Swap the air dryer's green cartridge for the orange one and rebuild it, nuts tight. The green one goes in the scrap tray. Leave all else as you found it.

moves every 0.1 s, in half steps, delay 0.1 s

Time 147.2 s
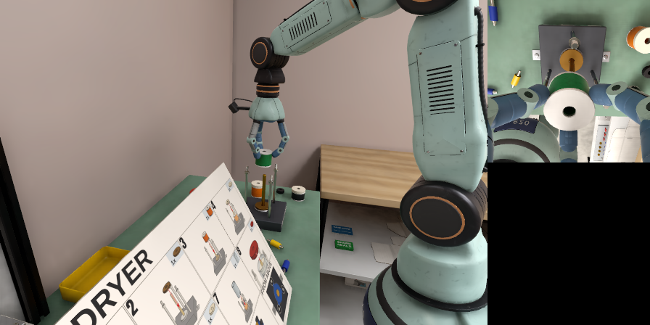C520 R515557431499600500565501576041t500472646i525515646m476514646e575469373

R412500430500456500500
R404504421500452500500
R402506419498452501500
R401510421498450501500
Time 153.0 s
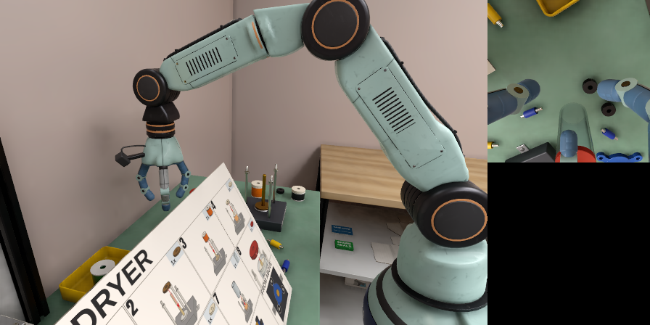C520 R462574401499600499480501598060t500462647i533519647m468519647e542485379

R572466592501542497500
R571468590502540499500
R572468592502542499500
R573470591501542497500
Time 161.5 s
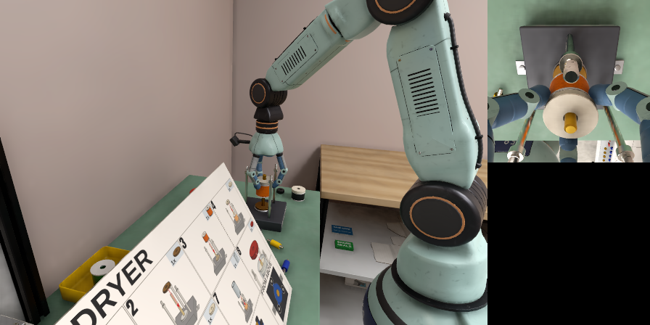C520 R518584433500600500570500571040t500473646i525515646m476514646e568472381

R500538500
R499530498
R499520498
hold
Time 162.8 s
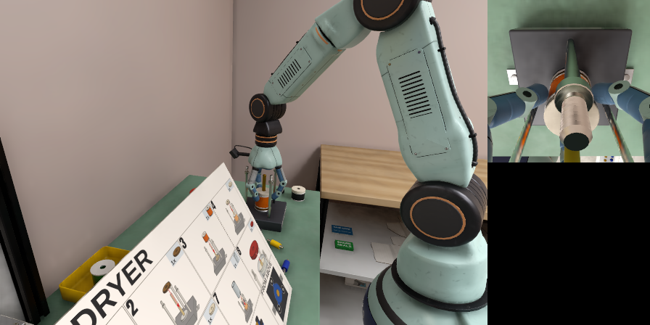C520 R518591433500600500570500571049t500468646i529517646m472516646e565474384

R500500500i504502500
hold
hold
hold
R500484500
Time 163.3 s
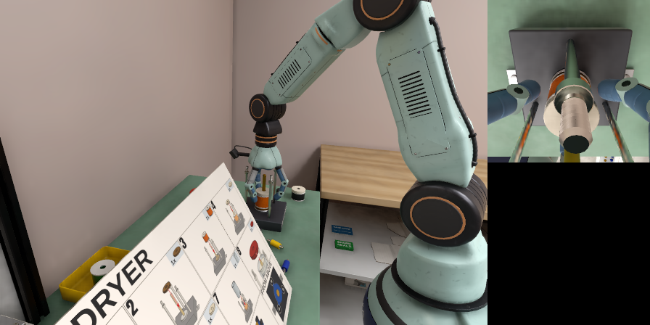C520 R518591433500600500570500571060t500463646i533519646m467519646e565474384

R500462500
R500438500
R500420500
R500414500
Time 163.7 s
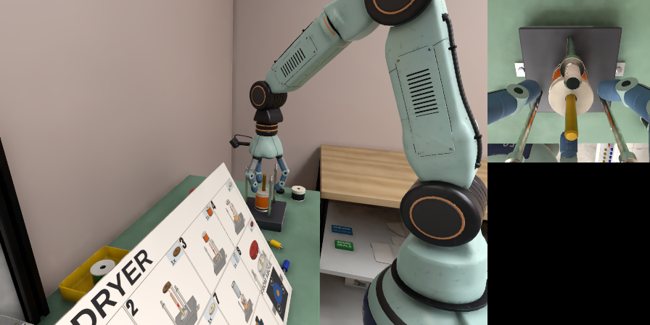C520 R518578433500600500570500572060t500463646i533519646m467519646e570471379

R502416503
R509432511
R522452524
R543476546
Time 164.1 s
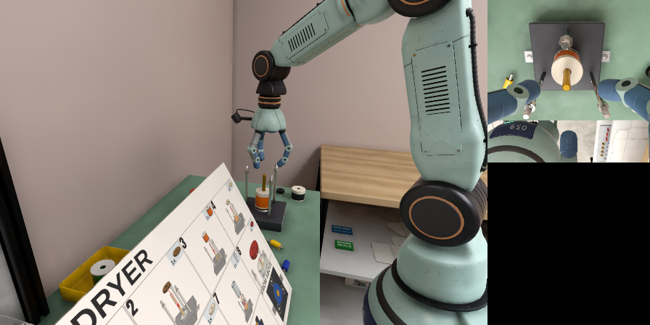C520 R521563436500600500570500572060t500463646i533519646m467519646e575469375

R561492563
R573500575
R578506579
R571524571
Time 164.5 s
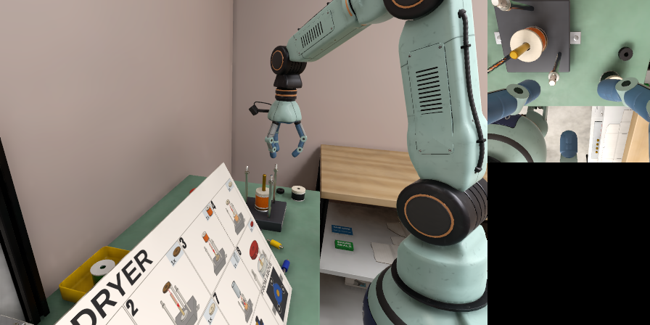C520 R536562451499600499570501572060t500463646i533519646m467519646e575470380

R559546560
R550576549502498499500
R542598540
R535606533
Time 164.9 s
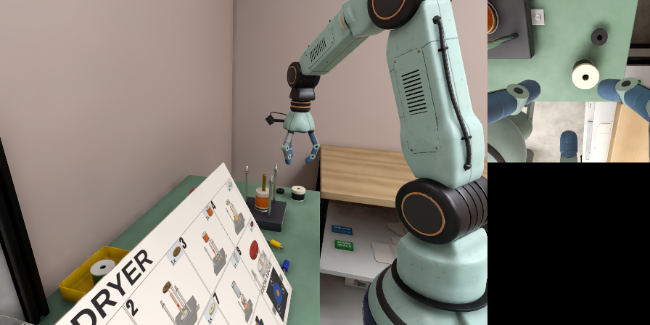C520 R547577463499600499569501572060t500463646i533519646m467519646e572473391

R529600527
R517576515
R505550504
R499524498
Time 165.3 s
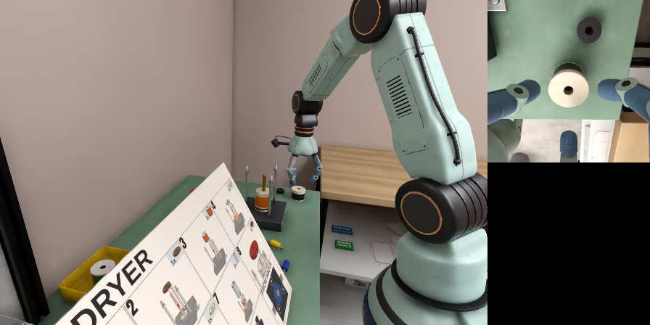C520 R551593467500600499569501572060t500463646i533519646m467519646e570477400

hold
R500500500
hold
R500504500
R500516500
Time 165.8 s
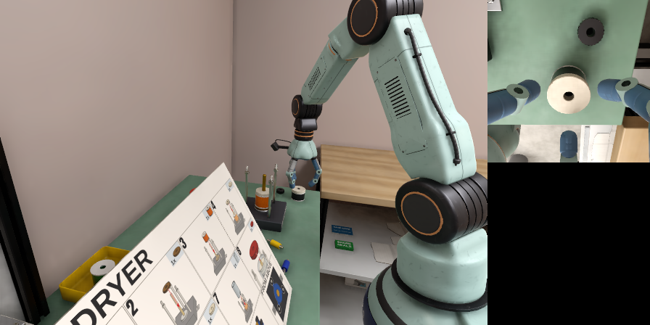C520 R551595466500600500569500572060t500463646i533519646m467519646e569478401

R500530500
R500538500
R500536500
R500522500
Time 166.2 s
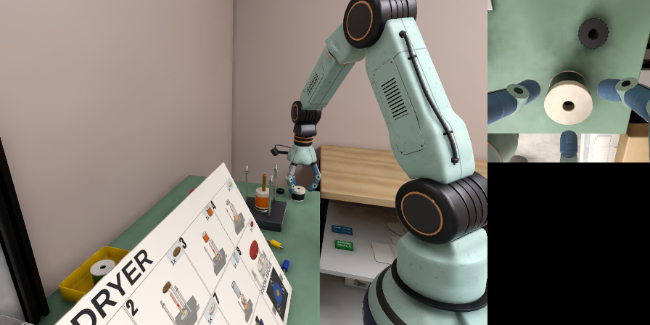C520 R551600467500600500569500572060t500463646i533519646m467519646e568480404

hold
hold
Rt500505500i495498500m505497500
Rt500511500i490495500m510494500
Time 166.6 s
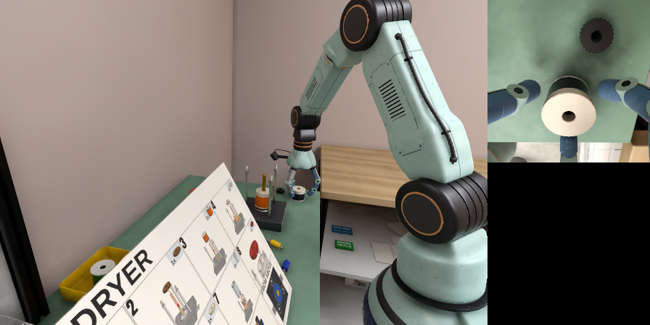C520 R551603466500600500569500572058t500464646i532518646m468519646e568481405

Rt500508500i493496500m507496500
Rt500502500i496497499m504497499
Rt500504498i493496497m508495497
Rt500507497i490494496m510494496
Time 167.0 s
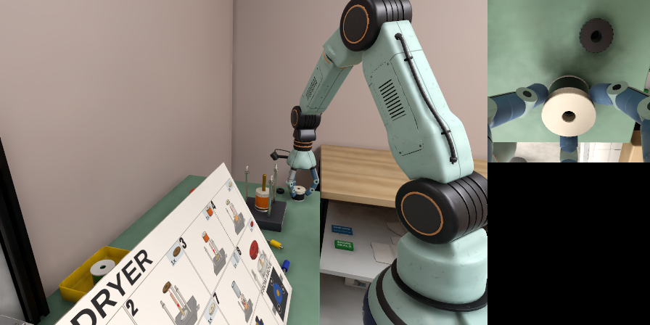C520 R551603467500600500569500572043t500470646i525514646m474515646e568481405

hold
Rt500507498i492496498
hold
hold
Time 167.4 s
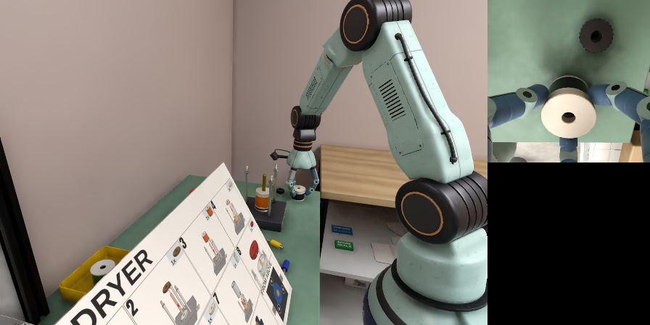C520 R551603467500600500569500572042t500471645i525514646m475514646e568481405

R500486500
R500468500
R500446500
R499428498
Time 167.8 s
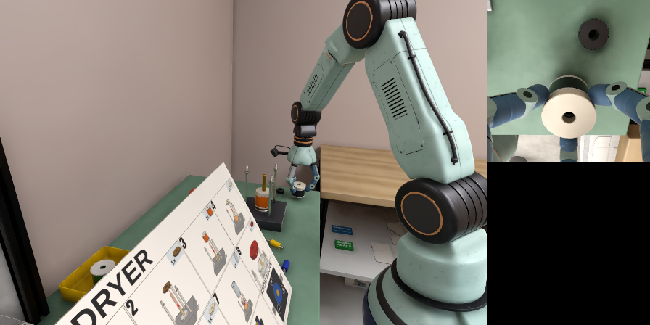C520 R551596467500600500569500572042t500471646i525514646m475515646e569479402

R490416492
R482410483
R471404473
R464402466
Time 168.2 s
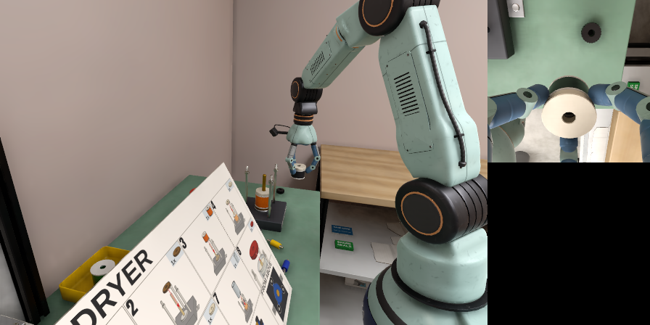C520 R547576463500600501569500572042t500471646i525514646m475515646e572473390

R456408457
R446420447
R433448434
R423472423
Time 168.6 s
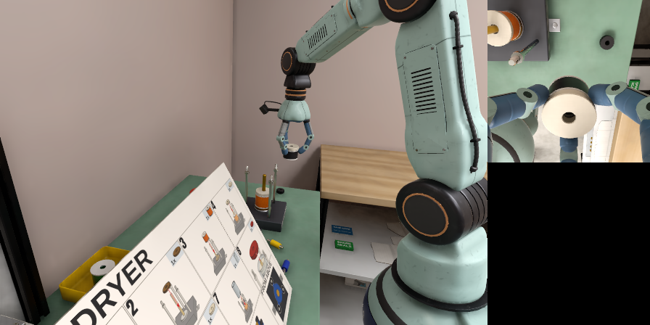C520 R536560451500600501569500572042t500471646i525514646m475515646e575470378

R426492423i492495497m508494497
R430502430
R446514447
R463528464
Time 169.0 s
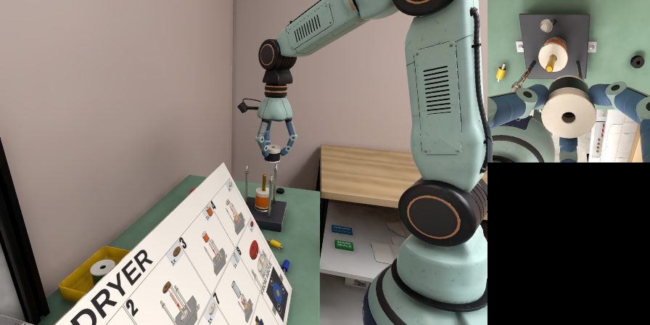C520 R522559437500600501569499572042t500471646i525514646m475514646e576469374

R481536481
R494532494
R499518498
hold
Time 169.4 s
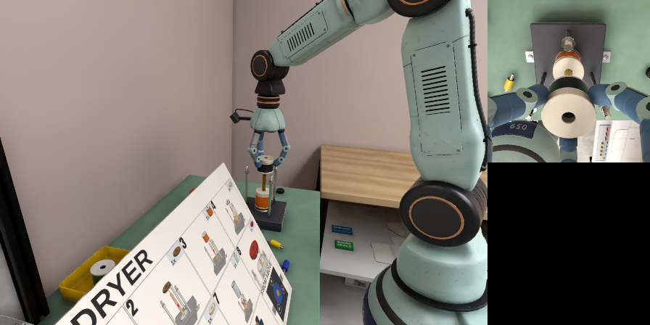C520 R519566434500600500569500572042t500471646i525514646m475514646e574470375

R500502500
hold
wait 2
R500508500
R500514500
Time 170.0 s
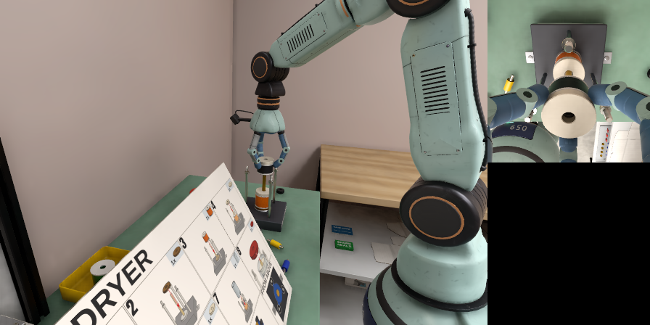C520 R519566434500600500569500572042t500471646i525514646m475514646e574470376

R500516500
R500516500
hold
hold
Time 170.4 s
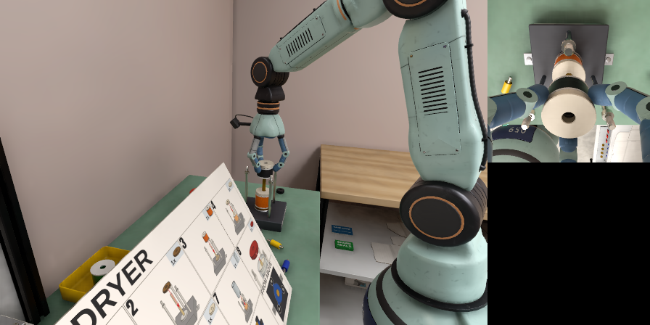C520 R519569434500600500569500572042t500471646i525514646m475514646e573470377

hold
R500510500
R500522500
R500530500
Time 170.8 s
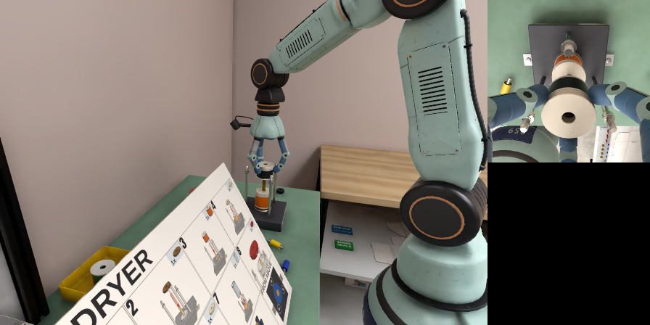C520 R519571434500600500569500572042t500471646i525514646m475514646e572470377

R500534500
R500534500
R499530498
R499524498
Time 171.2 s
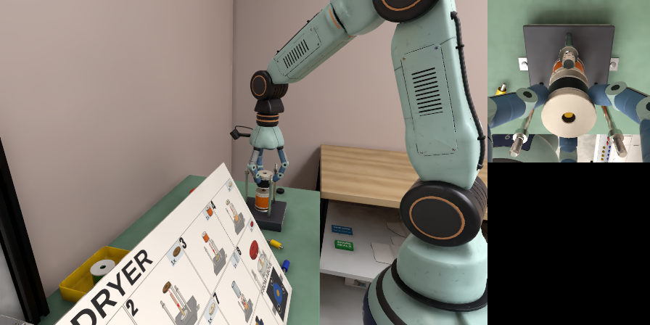C520 R519578434500600500569500572042t500471646i525514646m475514646e569472380

R502516499
R502508499
hold
Rm507493497
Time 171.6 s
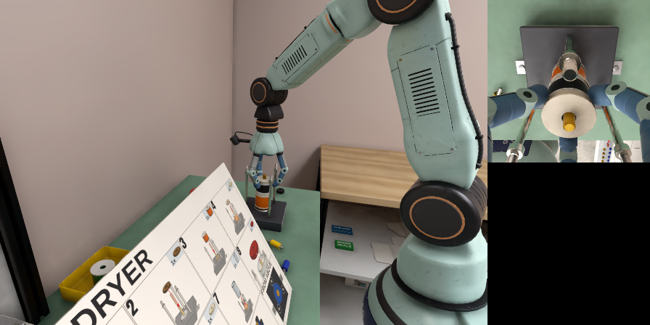C520 R518581434499600500569500572041t500471646i525514646m475514646e569472380

hold
Rt500505499i494496498m506495498
Rt500502499i498499499m502499499
Rt500499500i501501500m499501500
Rt500497500i503502500m497502500
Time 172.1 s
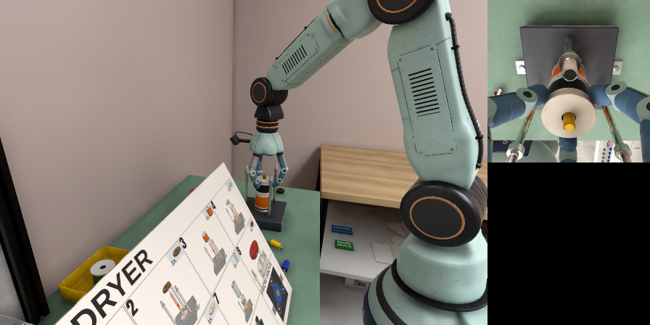C520 R518581434499600500569500572043t500471646i525514646m474514646e569472380

R500504500t500495500i504502500m496502500
Rt500493501i506504501m494504501
Ri505503501
hold
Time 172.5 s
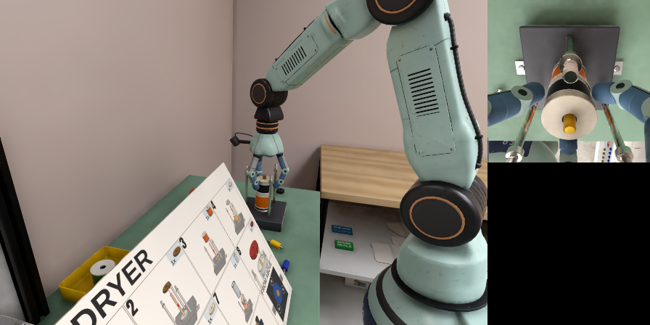C520 R519581434500600500569500572052t500465646i529517646m470517646e569472380

hold
hold
R500482500
R500462500
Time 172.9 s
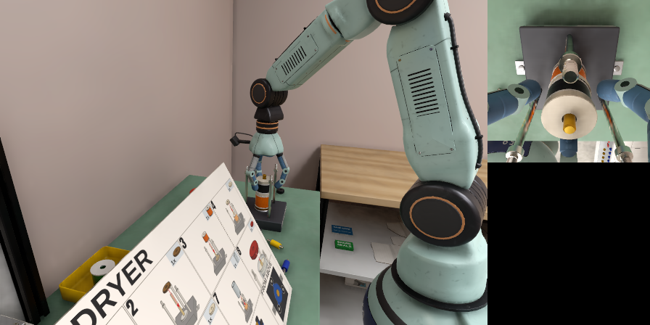C520 R518580434500600500569500572059t500463647i532519647m468519647e569472380

R500440500
R498426501500498500500t500494500i505503500m495503500
R489430497500486500500
R476450492499470498500
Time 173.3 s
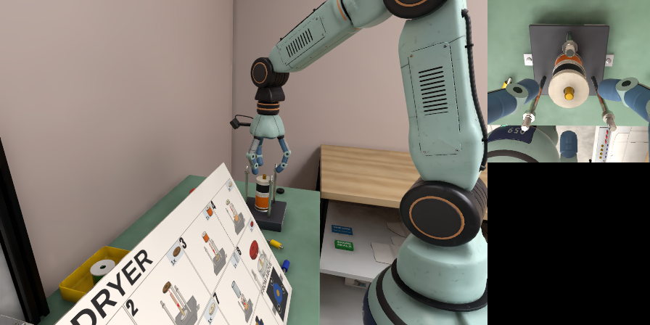C520 R518567434499600500568500573064t500460647i534520647m465520647e573470376

R453472485499442498500
R434492478498418501500
R422500473498404501500
R419500473500398500500
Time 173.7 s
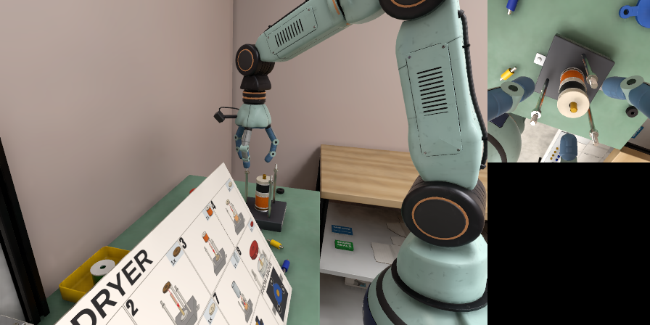C520 R505562429500600500516500599070t500457647i537522647m463521647e569471378

R418504471500394500500
R421512472498394501500
R425522471498394501500
R429532474498396501500
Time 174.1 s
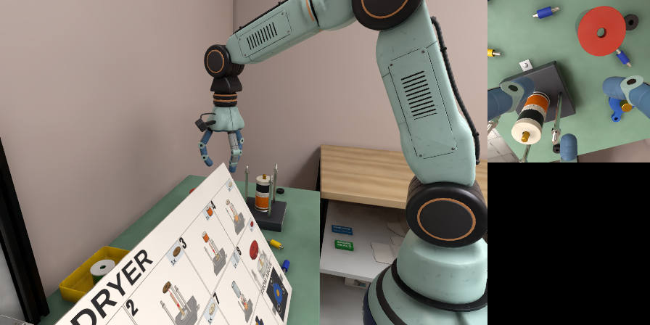C520 R488564422501600500440501580070t500457647i537522647m463521647e559476381

R436540476499400503500
R443544481499412503500
R463542486498440501500
R481534493498470501500
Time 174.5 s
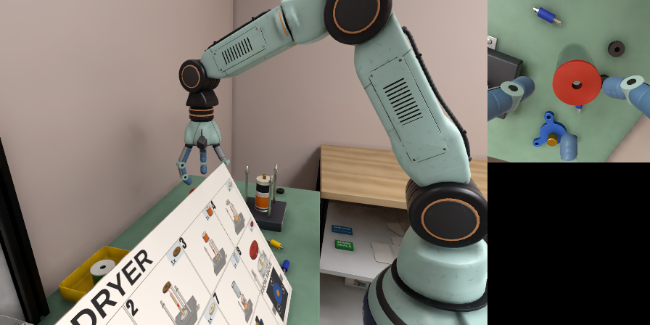C520 R476573418501600500404501529070t500457647i537522647m463521647e549481383

R494518499499488503500
R500506500
hold
hold
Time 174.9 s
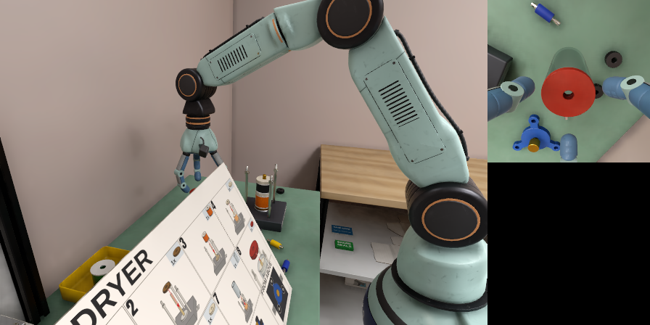C520 R475576418500600499403500524070t500457647i537522647m463521647e548482384

R501510497
R502520496
R501532497
R500538500
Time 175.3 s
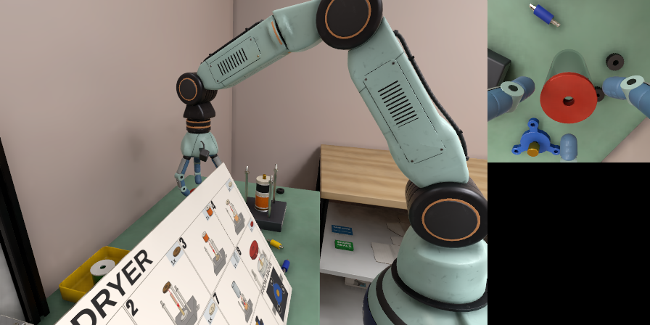C520 R475579418499600499403500524070t500457647i537522647m463521647e548482384

R500536500
R502526499
R502512499
R500504500
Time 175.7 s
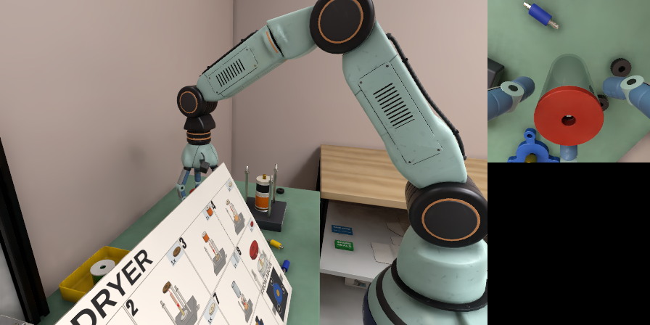C520 R475586417500600499403500524070t500457647i537522647m463521647e546484385

hold
Rt500511500i491494500m509495500
Rt500503499i496497499m504498499
Rt500503500i497498500m503498500
Rt500505500i496498500m504498500
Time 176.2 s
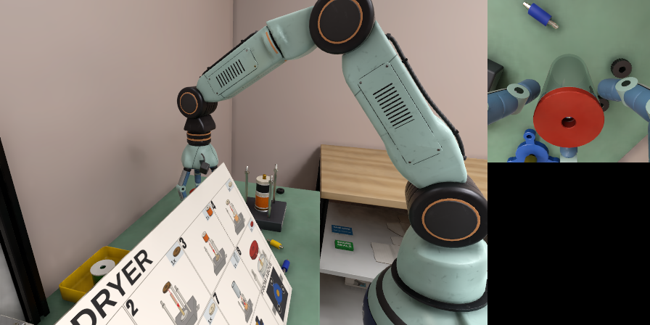C520 R475586417499600499403500524058t500463646i532518646m468519646e546484385

Rt500504500
Rt500504500i496498500m504498500
Rt500503499i496498499m504497499
Rt500507498i491495497m510494497
Rt500511497i486492495m515491495
Rm514492495
hold
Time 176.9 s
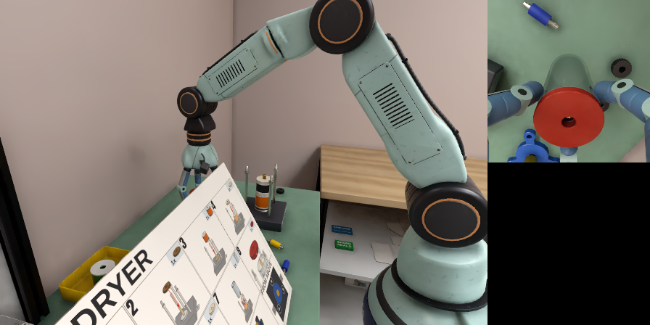C520 R475586417499600499403500524052t500466646i529517646m470517646e546484385

hold
R500486500
R500468500
R503444501
R506424501
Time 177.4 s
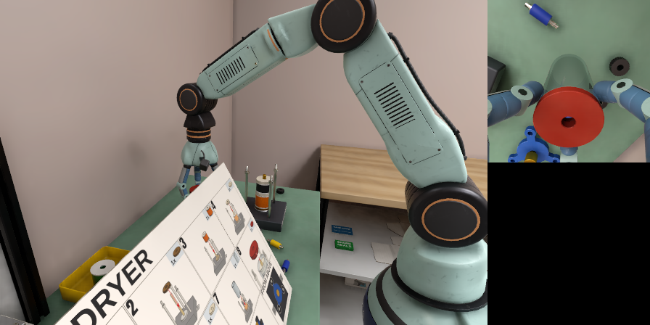C520 R475581417499600499403500524052t500466646i529516646m470517646e548482384

R519410507
R532402513
R541398517
R547400518
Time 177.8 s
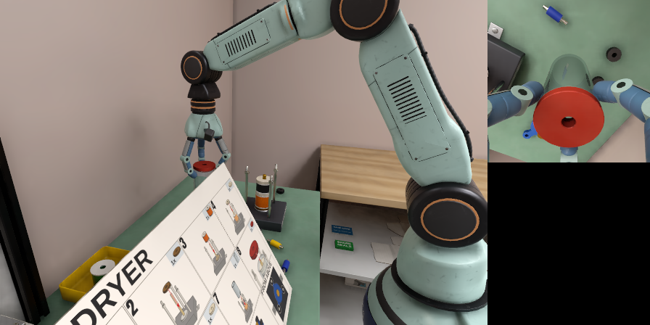C520 R479564419499600499403499524052t500466646i529516646m470518646e555478382

R560408524
R576424531
R593452536
R603478537
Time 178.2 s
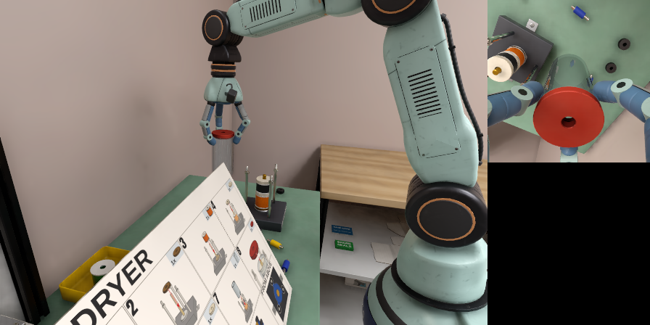C520 R495543425499600499403499524052t500466646i529516646m470518646e569471377

R598494536m512491496
R587502533501502497500
R564520524
R540536515501500497500
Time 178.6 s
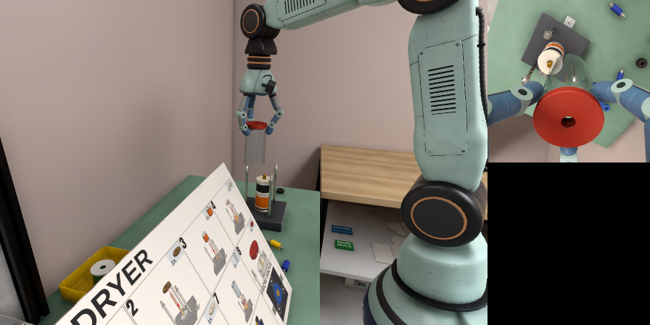C520 R513542432499600499403499525052t500466646i529516646m470517646e576469372

R519540507
R507534503
R500520500
hold
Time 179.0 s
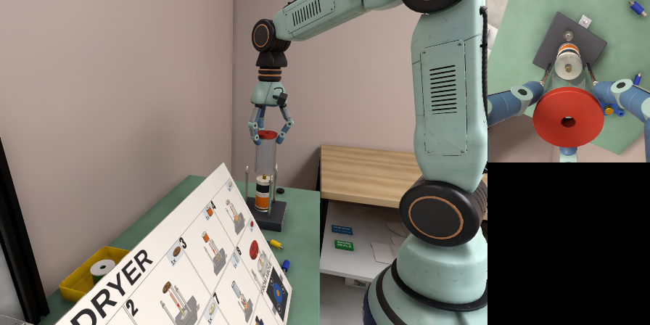C520 R519550434500600499403500525052t500466646i529517646m470517646e577469372

hold
hold
R500506500
R502512499
R502514499
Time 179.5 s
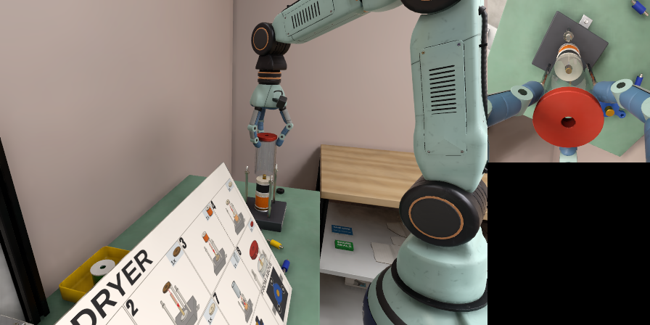C520 R519551434500600500403500525052t500466646i529517646m470517646e577469372

R500512500
R500512500
R500514500
R500514500
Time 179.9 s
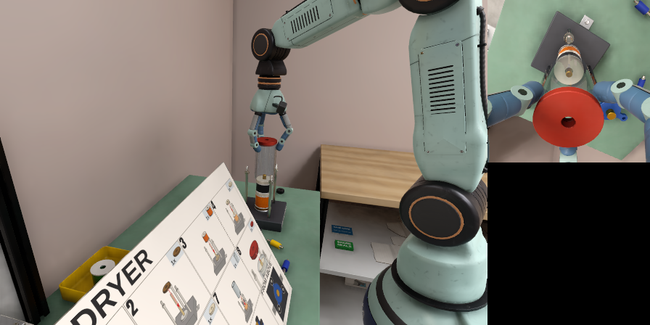C520 R519554434500600500403500525052t500466646i529517646m470517646e576469373

R500510500
R500506500
hold
hold
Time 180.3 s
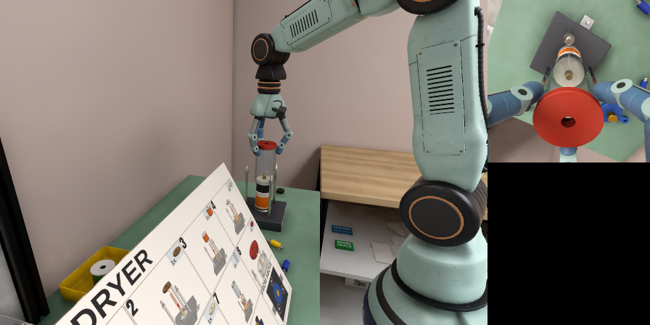C520 R519556434500600500403500525052t500466646i529517646m470517646e576469373

hold
R500512500
R500524500
R500534500
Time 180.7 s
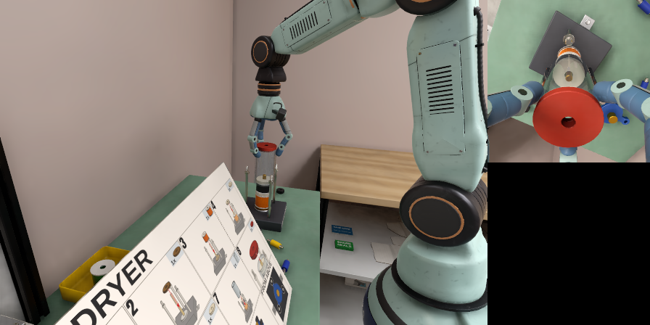C520 R519558434500600500403500525052t500466646i529517646m470517646e576469374

R500538500
R502540499
R500540500
R500540500
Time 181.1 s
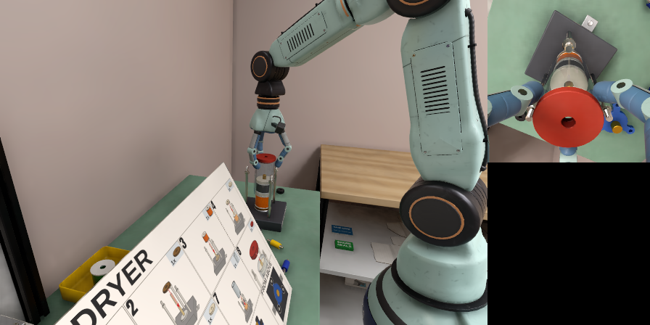C520 R519566434500600500403500525052t500466646i529517646m470517646e574470375

R500540500
R500538500
R500538500
R500530500i488492496m513492496
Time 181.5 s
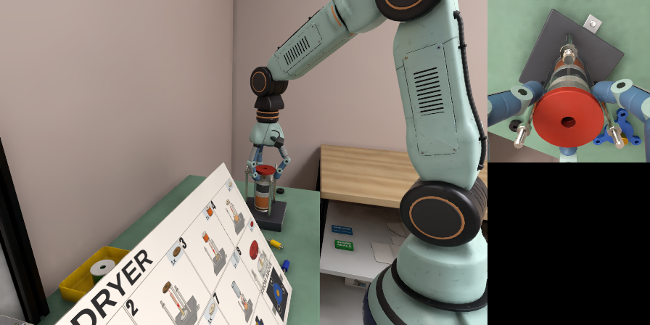C520 R519575434500600500403500525052t500466646i529517646m470517646e571471378

R500520500
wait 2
R500506500t500508498i491494497m510494497
Rt500503499i497498499m503498499
Rt500499500i501501500m499501500
Rt500497500i503502500m497501500
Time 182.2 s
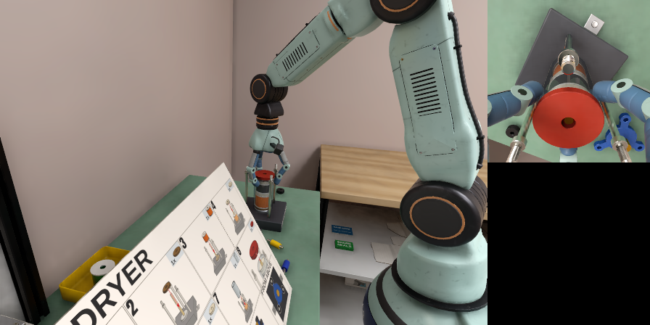C520 R519579434500600500403500525053t500465646i530516646m470517646e569471380

Rt500495500i504502500m496502500
Rt500492500i507504500m493504500
Rt500494500i505503500m495503500
Rt500497500m498502500
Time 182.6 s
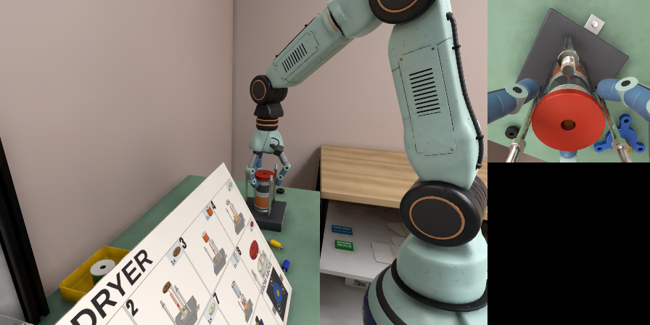C520 R519579434500600500403500525064t500460646i534519646m465520646e569472380

hold
hold
R500484500
R500466500
R500444500
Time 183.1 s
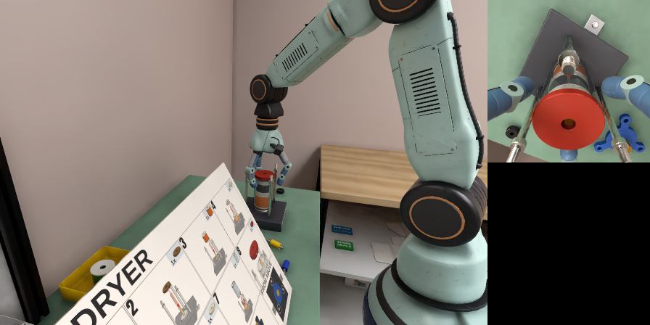C520 R519577434500600500403500525070t500457646i537521646m463522646e571471379

R499430503500498500500t500506500i495498500m505497500
R489438509500494500500t500512500i490495500m510494500
R475456520500486500500t500512500i490495500m510494500
R453478539500474500500t500512500i490494500m510494500
